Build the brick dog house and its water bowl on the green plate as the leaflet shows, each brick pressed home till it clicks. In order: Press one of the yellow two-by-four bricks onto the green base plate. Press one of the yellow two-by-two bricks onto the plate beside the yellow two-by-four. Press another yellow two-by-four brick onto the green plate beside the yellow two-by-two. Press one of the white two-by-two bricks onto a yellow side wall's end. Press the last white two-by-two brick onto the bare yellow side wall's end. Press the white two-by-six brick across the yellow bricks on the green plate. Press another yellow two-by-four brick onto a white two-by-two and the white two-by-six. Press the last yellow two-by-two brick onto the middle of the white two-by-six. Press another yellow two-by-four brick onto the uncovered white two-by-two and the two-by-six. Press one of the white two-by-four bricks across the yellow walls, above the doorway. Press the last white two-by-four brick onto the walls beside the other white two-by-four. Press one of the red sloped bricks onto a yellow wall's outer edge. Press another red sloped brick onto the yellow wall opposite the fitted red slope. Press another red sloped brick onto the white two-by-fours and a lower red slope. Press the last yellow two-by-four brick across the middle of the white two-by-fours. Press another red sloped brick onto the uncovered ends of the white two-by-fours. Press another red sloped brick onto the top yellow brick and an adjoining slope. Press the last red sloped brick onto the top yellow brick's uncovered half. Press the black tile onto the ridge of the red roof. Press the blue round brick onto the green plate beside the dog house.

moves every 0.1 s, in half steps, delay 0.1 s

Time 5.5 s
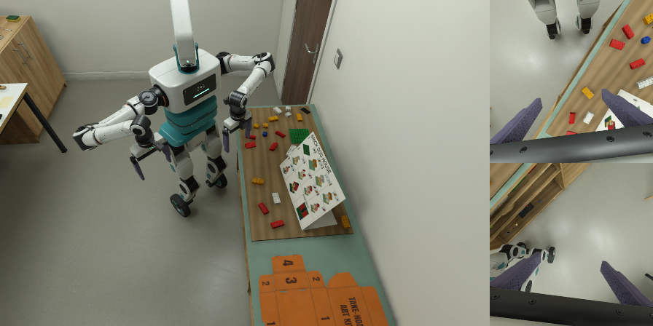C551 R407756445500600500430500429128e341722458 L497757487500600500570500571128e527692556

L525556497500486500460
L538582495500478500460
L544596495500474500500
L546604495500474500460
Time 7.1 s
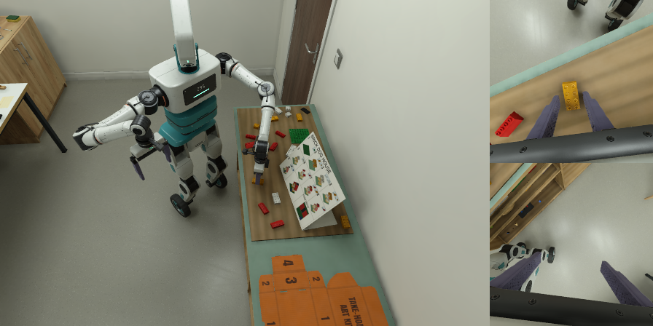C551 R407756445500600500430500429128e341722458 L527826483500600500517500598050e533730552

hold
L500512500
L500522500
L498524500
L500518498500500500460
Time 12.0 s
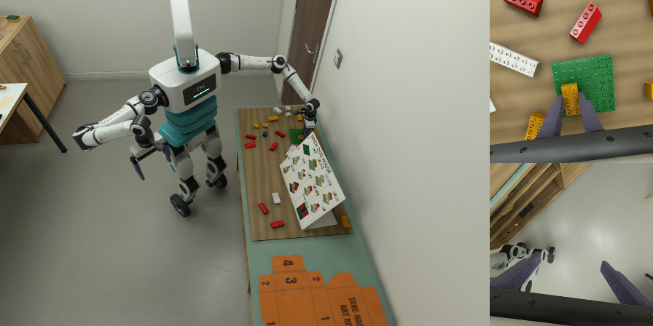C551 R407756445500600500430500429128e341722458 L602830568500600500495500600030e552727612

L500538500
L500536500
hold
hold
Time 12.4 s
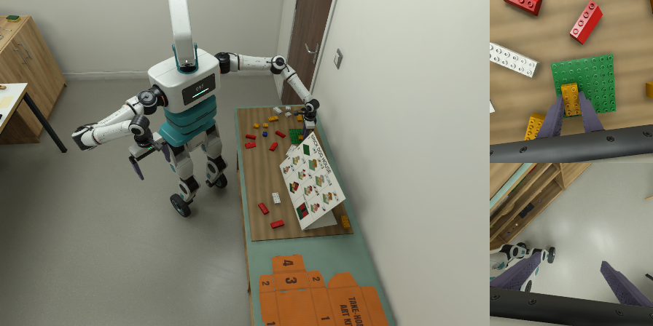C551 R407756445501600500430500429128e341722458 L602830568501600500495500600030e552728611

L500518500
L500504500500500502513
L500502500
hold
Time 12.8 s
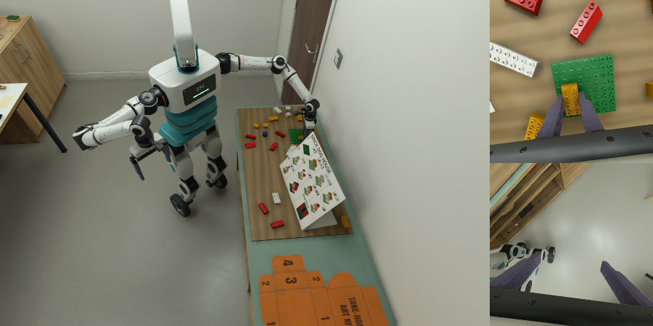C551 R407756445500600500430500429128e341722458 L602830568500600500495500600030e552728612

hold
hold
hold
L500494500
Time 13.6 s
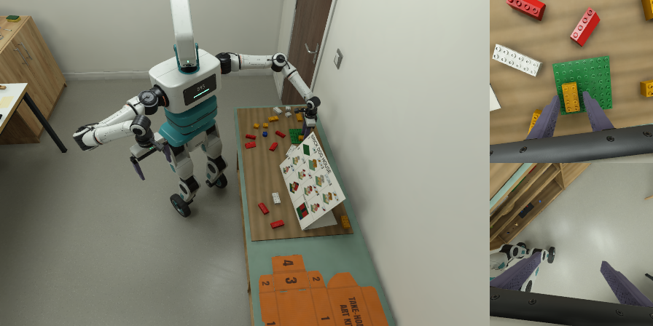C551 R408756445500600500430500429128e341722458 L601824568500600500494500600049e552724615

L405476546500438500500e472490598
L396502550502430502500
L394514550500426502500
L392516549500426502500
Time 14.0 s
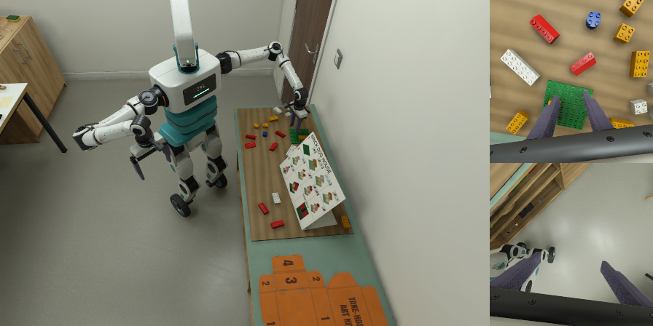C551 R407756445500600500430500429128e341722458 L582818577500600500452500588049e546721636

L392516549500426502500
L393516552502426502500
L394518550502426502500
L401520545500432502500
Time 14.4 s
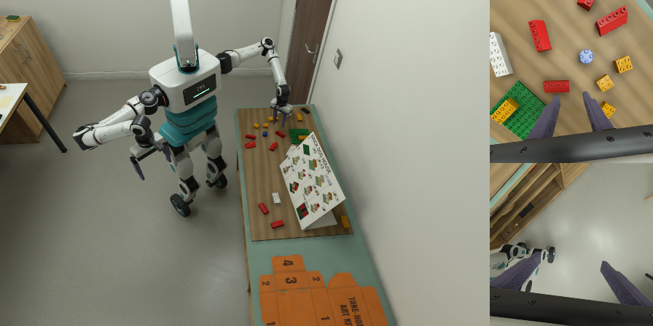C551 R407756445500600500430500429128e341722458 L556821590501600500409501543049e532725657

L430522533500452502500
L460524518500472502500
L482516507
L496504501500496500500
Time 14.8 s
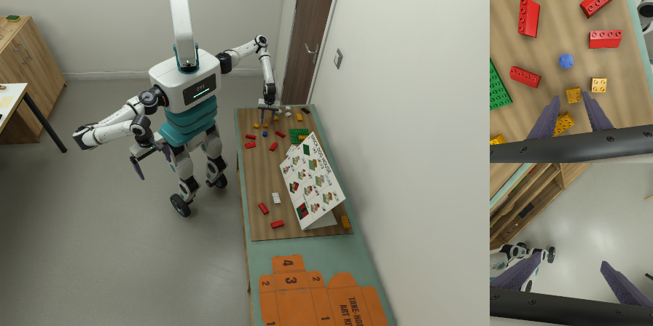C551 R407756445500600500430500429128e341722458 L543826596500600500401500513049e527726662

hold
hold
L500514500
L500524500502502502500
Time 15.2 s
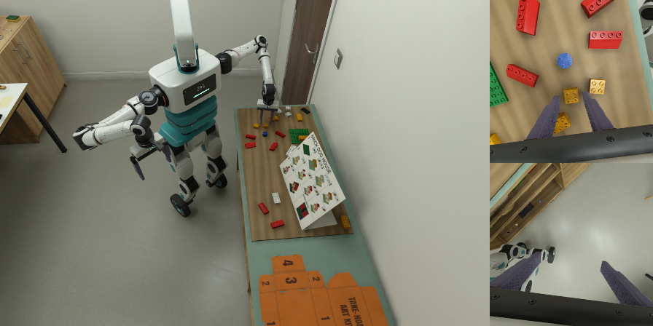C551 R407756445500600500430500429128e341722458 L542827596500600499401501511049e527726662

L500524500
L500518498500500500460
L500512500500500498460
L500506500500500500460
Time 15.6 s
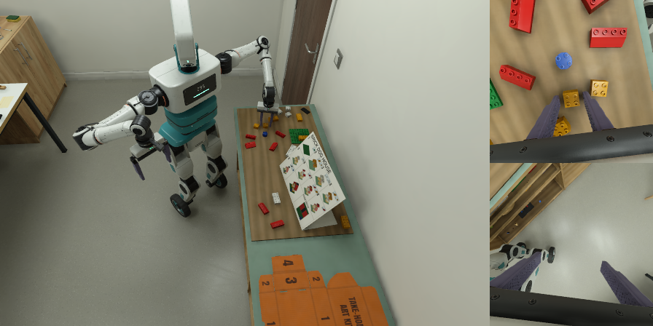C551 R407756445500600500430500429128e341722458 L542831596499600500401499512049e530726659

hold
hold
L500500500500500500460
L500500500500500500469
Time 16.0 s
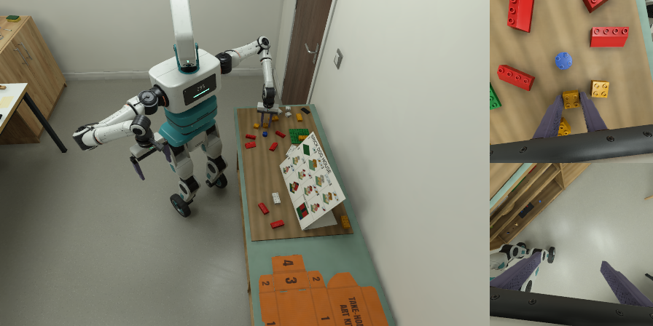C551 R407756445500600500430500429128e341722458 L542832596499600500401499512031e530726659

hold
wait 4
L500466500
L507434497
L535424489500496500500
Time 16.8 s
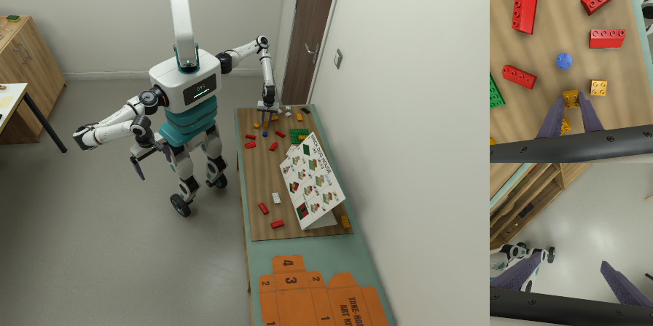C551 R408756445500600500430500429128e341722458 L543827596500600500401500512030e529726660

L570430480500494500500
L598450471500494500500
L615470466502492500500
L622480464500492498500
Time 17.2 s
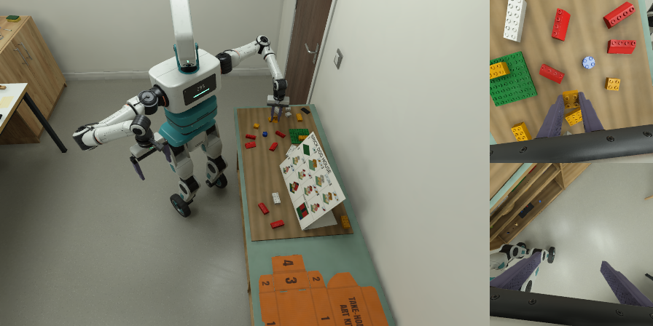C551 R407756445500600500430500429128e341722458 L563813590499600500400499506030e534724655

L622480464500492498500
L622480464500492498500
L622482464500492498500
L621490466501492496500
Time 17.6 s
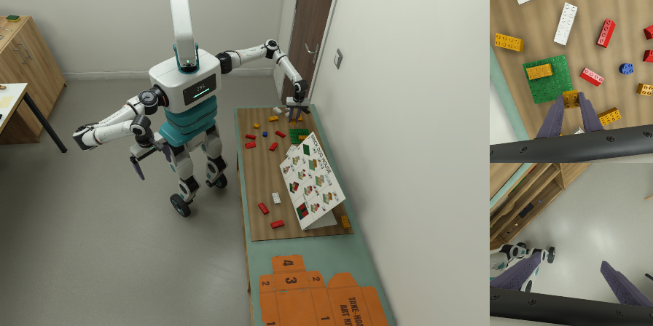C551 R407756445500600500430500429128e341722458 L586809582498600500400498501030e543723643

L613506468501492496500
L571554480500494498500
L530596494498496498500
L507592504499498496500
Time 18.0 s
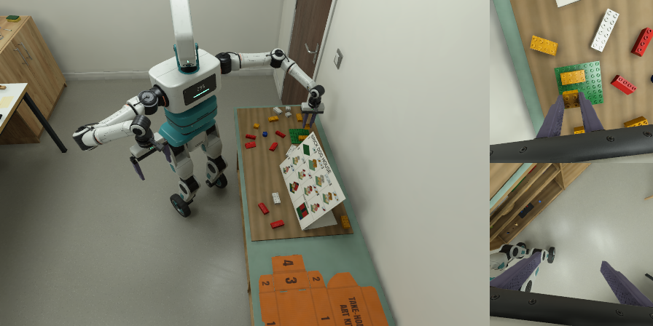C551 R407756445500600500430500429128e341722458 L605819576498600500400498496030e551727621

L501564504
L500536502
L500518502
L500506502
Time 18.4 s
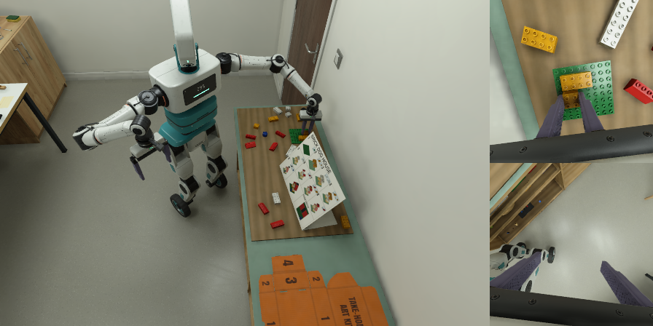C551 R407756445500600500430500429128e341722458 L606828577500600500400500495030e551731619

hold
hold
L500504498
L501508494
L501506494
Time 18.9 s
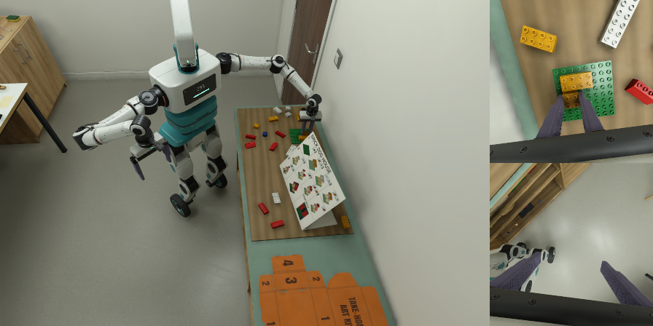C551 R407756445500600500430500429128e341722458 L606829576500600500400500495030e551732618

L501504496500498500500
hold
L500504500
L500510500
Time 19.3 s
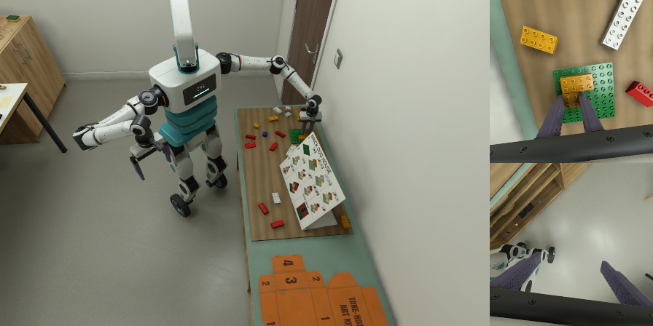C551 R407756445500600500430500429128e341722458 L606829576500600500400500495030e551732618

L500516500
L500522500
L500524500
hold
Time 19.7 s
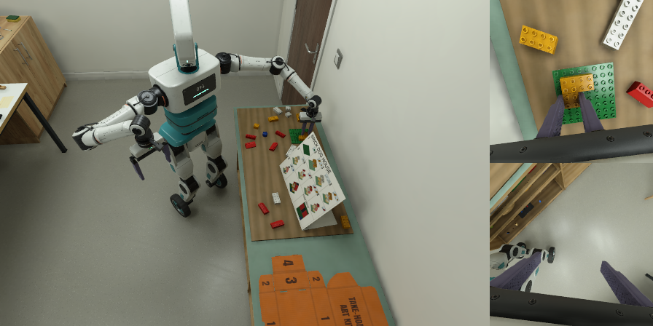C551 R407756445500600500430500429128e341722458 L606830576500600500400500494030e551733617

hold
hold
L500512500
L500504500500500500513
L500502500
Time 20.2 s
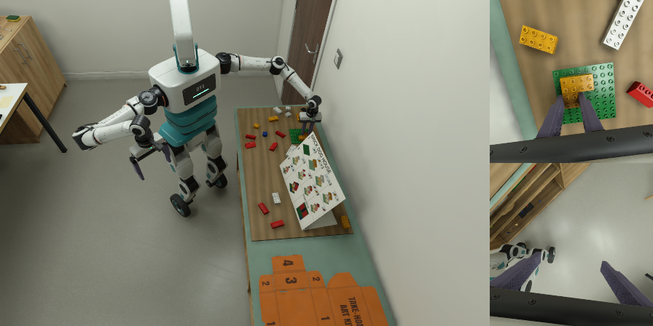C551 R407756445500600500430500429128e341722458 L606830576500600500400500495030e551733617

hold
hold
L500494500
L500468502
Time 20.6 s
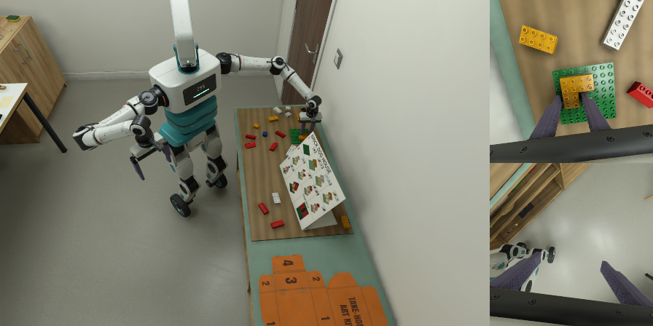C551 R407756445500600500430500429128e341722458 L606830576500600500400500495043e551732617

L499442506500506500538
L498438528500528500500
L495450552500552500500
L493476566500568500500
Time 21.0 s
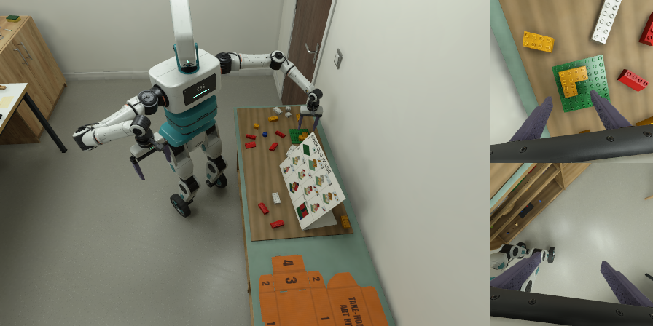C551 R407756445500600500430500429128e341722458 L605819580500600500400500509081e550728623

L491502572500576500500
L491514574500578502500
L491516574500578502500
L491516574502580500500
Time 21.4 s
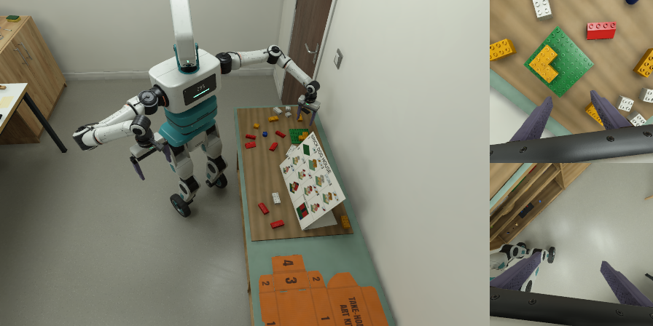C551 R407756445500600500430500429128e341722458 L603820598500600500426500568081e545727638

L491514574502580500500
L491516572500578500500
L492520568500572500500
L494524550500552500500
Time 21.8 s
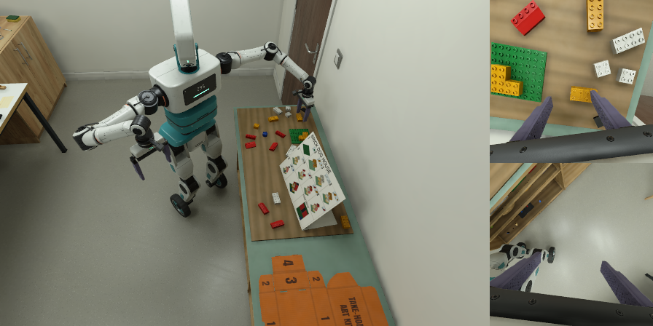C551 R407756445500600500430500429128e341722458 L601823614500600500476500597081e540727646

L496522528500530500500
L500514512
hold
hold
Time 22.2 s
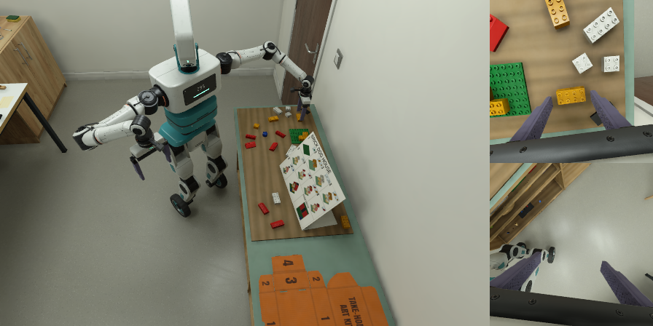C551 R407756445500600500430500429128e341722458 L601826618500600500489500599081e540727647

hold
L498512498500502500500
L498524498e508500489
L498526500
L500518500500500500460
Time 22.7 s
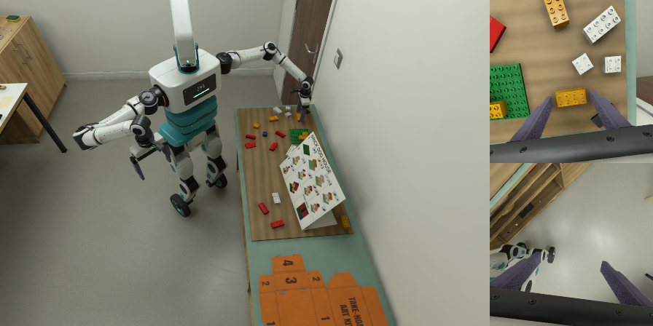C551 R407756445500600500430500429128e341721458 L601829617500600500490500600081e540728646

L500512502500500500460
L500504498500500500460
L500500498500500500460
L500500500500500500490
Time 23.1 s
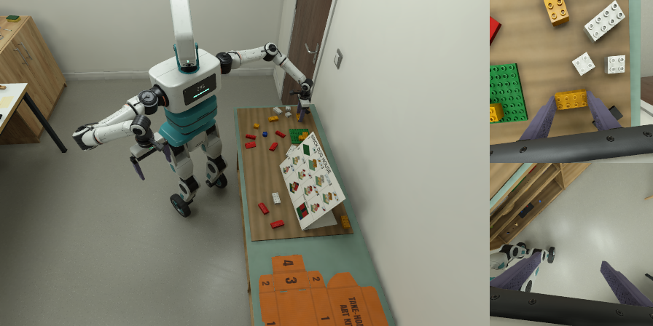C551 R407756445500600500430500429128e341721458 L601832617500600500490500600063e541728645

L500500500500500500490
L500500500500500500490
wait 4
L500470500
L501438496500494500500
L499428484500472500500
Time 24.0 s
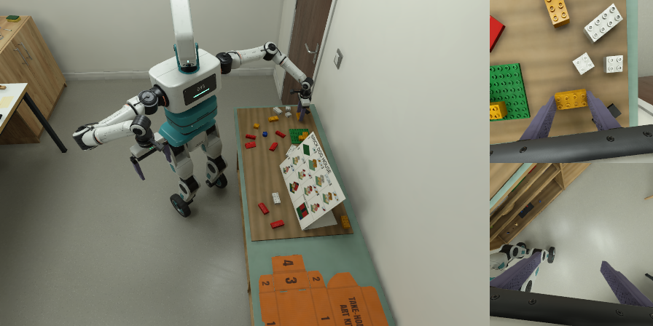C551 R408756445500600500430500429128e341721458 L601825617500600500488500599062e540727647

L501434467500448500500
L501450453500434500500
L499466443500426502500
L501474437500424502500
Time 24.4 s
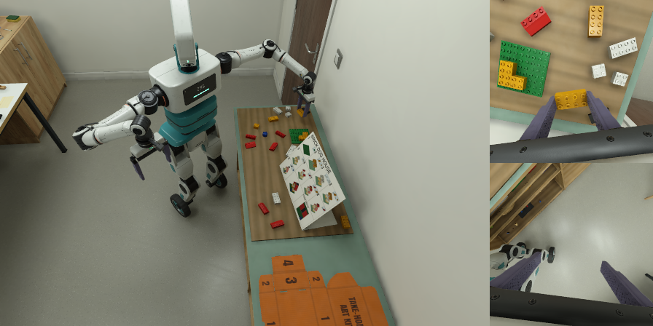C551 R407756445500600500430500429128e341721458 L601814609501600500451500587062e539725648

L501478435500424500500
L501480435500424500500e521492468
L501482435500422500500e519492465
L501498437500422500500e520496461
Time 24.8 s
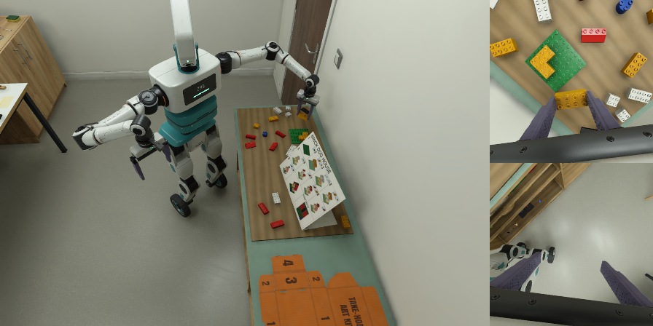C551 R407756445500600500430500429128e341721458 L601809595500600500411500546062e544724641

L499524445500428500500
L501558464498446500500
L500582482498466500500
L502574492498482500500
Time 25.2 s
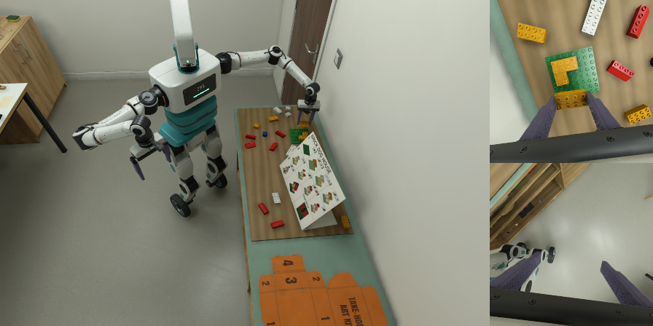C551 R407756445500600500430500429128e341721458 L601820584499600500400499498062e548727631

L500554498500494498500
L500530502
L500514500
hold
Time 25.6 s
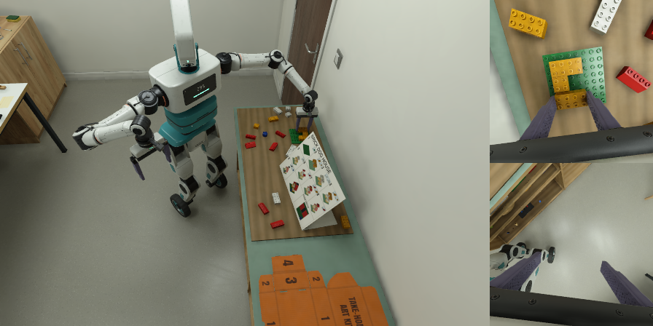C551 R407756445500600500430500429128e341721458 L601828584500600500400500495062e549730628

hold
L500500500
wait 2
L500502498
L501506496
L501506496
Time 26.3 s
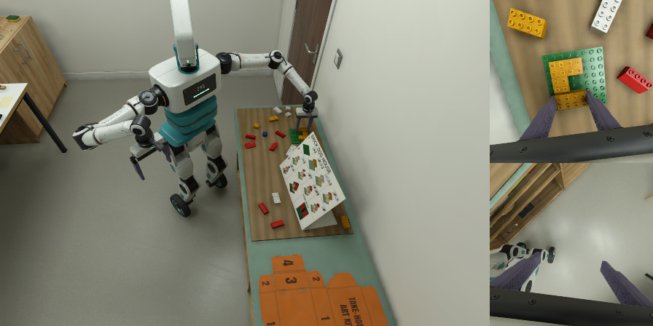C551 R407756445500600500430500429128e341721458 L601829584500600500400500495062e549730628

L500504498
L500504498
L502506498
L500514500
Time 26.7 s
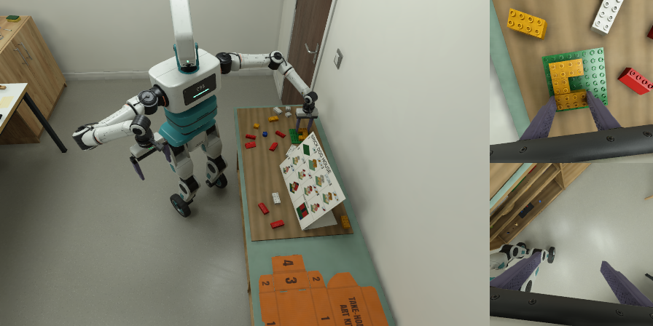C551 R407756445500600500430500429128e341721458 L601829583500600500400500495062e549731627

L500524500
L500534500
L500542500
L498538502
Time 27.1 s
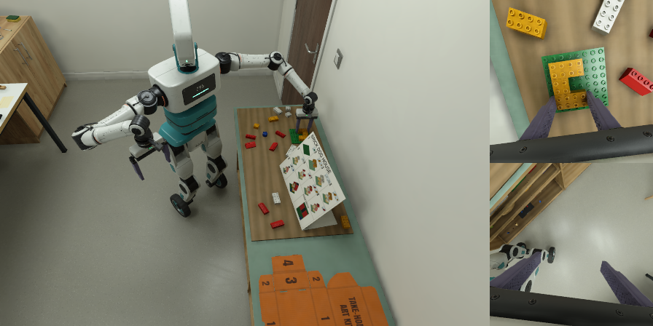C551 R407756445501600500430500429128e341721458 L601830583500600500400500495062e549731626

hold
hold
L500520500
L500506500500500502513
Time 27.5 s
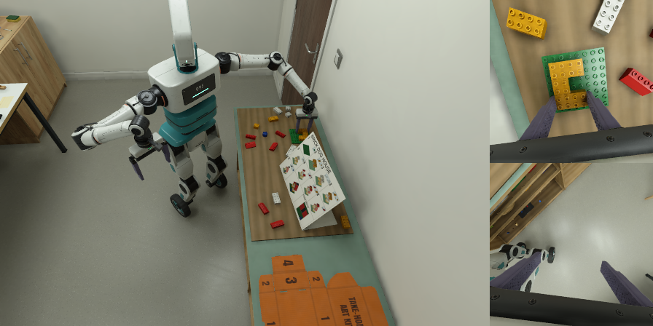C551 R407756445501600500430500429128e341721458 L602830583501600500400501495062e549731626

L500502500
hold
hold
L498494500
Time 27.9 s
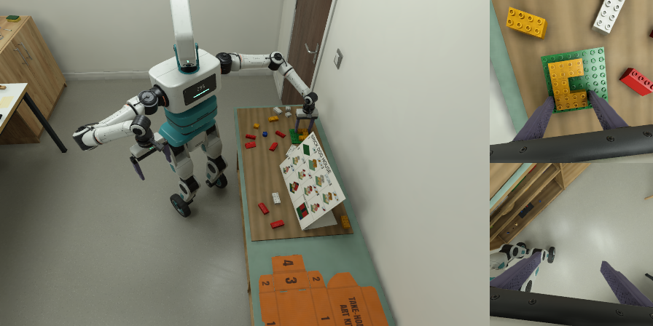C551 R407756445500600500430500429128e341722458 L602831583500600500400500495075e549731627

L498466502
L496440511500500500474
L486438550
L474452589
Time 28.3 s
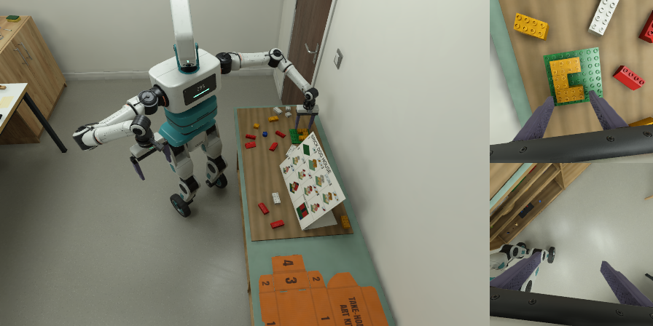C551 R407756445500600500430500429128e341721458 L601822585500600500400500495075e548729630

L465482611
L461508619
L461520623
L461520621
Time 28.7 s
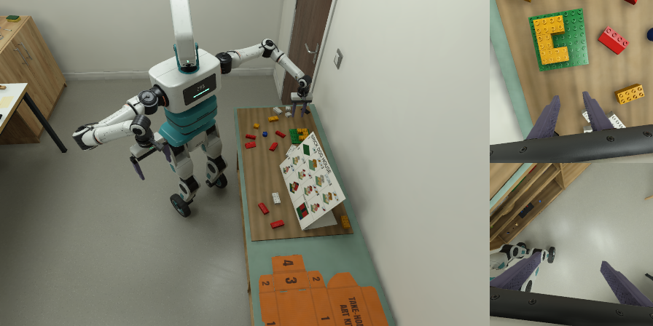C551 R407756445500600500430500429128e341721458 L593819610500600500400500495049e538725650

L461520619e441494557
Re502502498 L465522611e445500550
L475524581
L486524546500502500500
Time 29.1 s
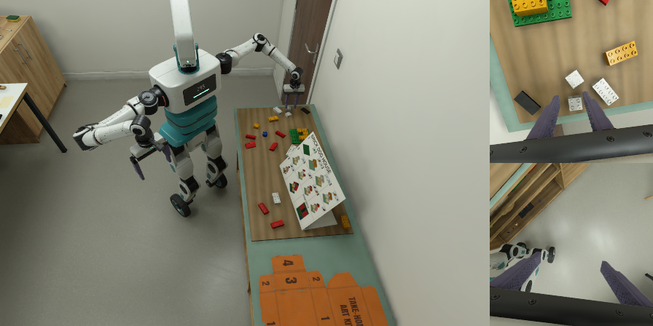C551 R407756445500600500430500429128e341722458 L585824635500600500400500495049e525724664

L494516519
L499506506
L500500500
hold
L500502500
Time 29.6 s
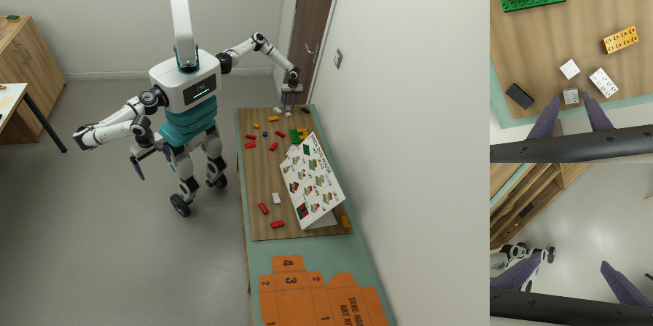C551 R407756445500600500430500429128e341722458 L584826639500600500400500496049e523724665

L500512500
L500522500
L500524500
L500520498500500500460
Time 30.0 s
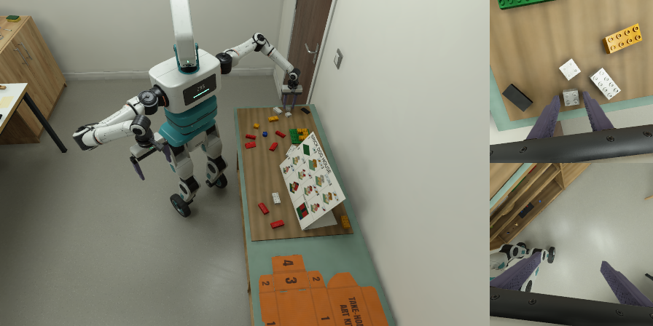C551 R407756445500600500430500429128e341722458 L584830639500600500400500496049e524724664

L500510498500500500460
L500504500500500500460
hold
hold
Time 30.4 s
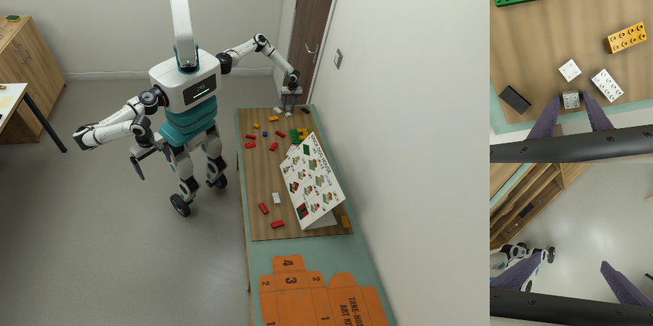C551 R407756445500600500430500429128e341722458 L584832639500600500400500496033e525724663

L500500500500500500467
hold
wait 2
L502472492
L505446476
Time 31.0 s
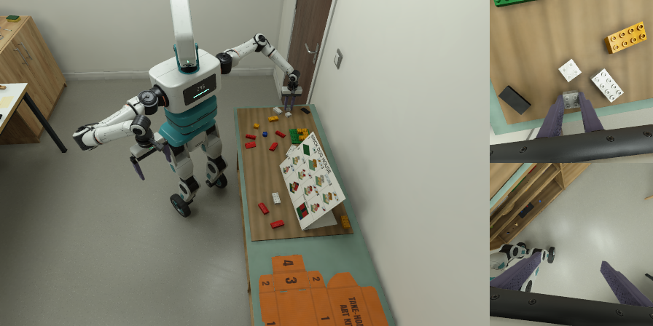C551 R407756445500600500430500429128e341722458 L584831639500600500400500496030e525724663

L514448440
L524466405
L530482386502500500500
L530490384
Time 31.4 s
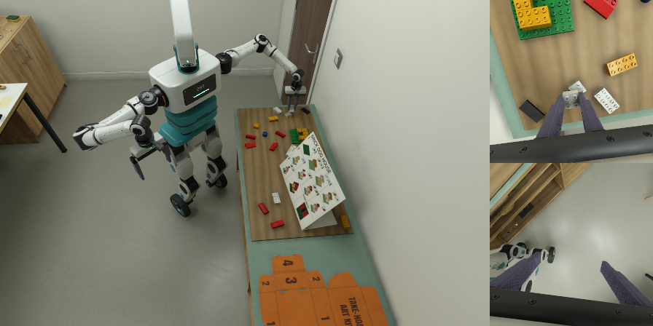C551 R407756445500600500430500429128e341722458 L588821623500600500400500496030e528724661

L528492383
L528492383e558502426
L528496385e553498419
L528500393498498500500
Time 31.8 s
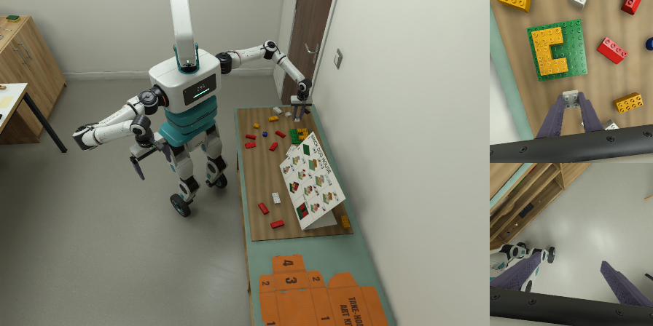C551 R408756445500600500430500429128e341722458 L594819597500600501400500496030e540726646

L520512424
L511520457
L503520484
L500512498
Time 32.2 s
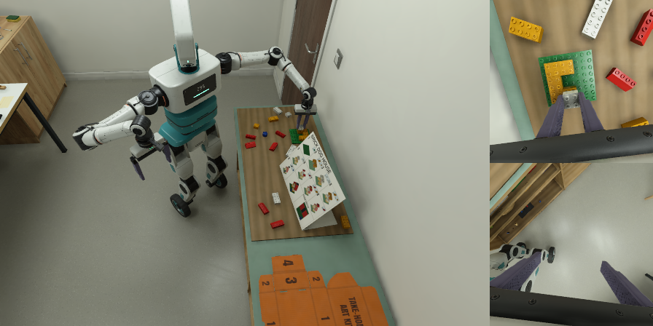C551 R407756445500600500430500429128e341721458 L597823583499600500400499495030e548727631

hold
hold
L500500500
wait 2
L500504500
L500508498
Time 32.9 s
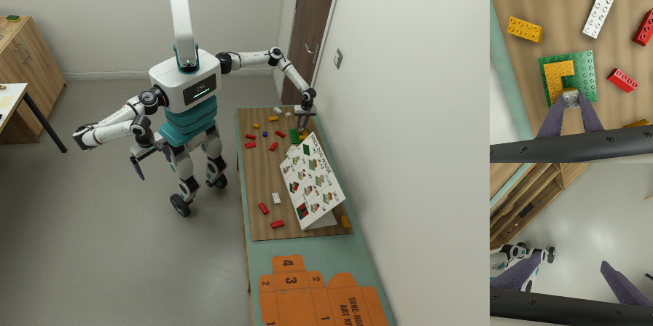C551 R407756445500600500430500429128e341721458 L597823583500600500400500495030e548727631

L502508498
hold
L500504500
L500504500
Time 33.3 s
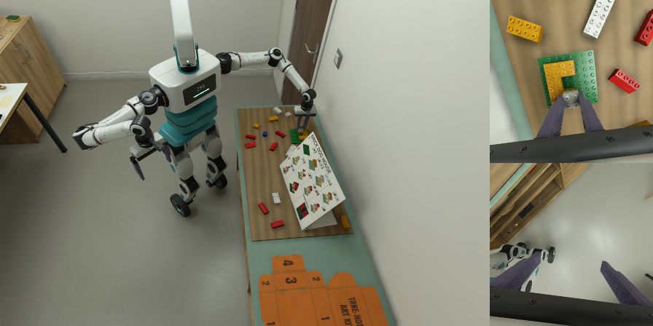C551 R407756445500600500430500429128e341721458 L598825583500600500400500495030e548728631

L500510500
L500516500
L500520500
L500522500
hold
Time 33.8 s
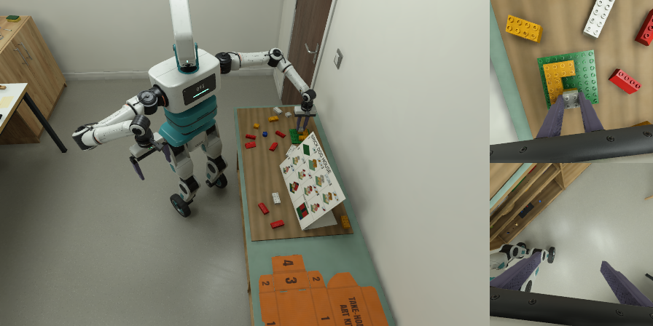C551 R407756445500600500430500429128e341721458 L598825583500600500400500495030e548728630

hold
hold
L500512500
L500504500500500500513
L500502500
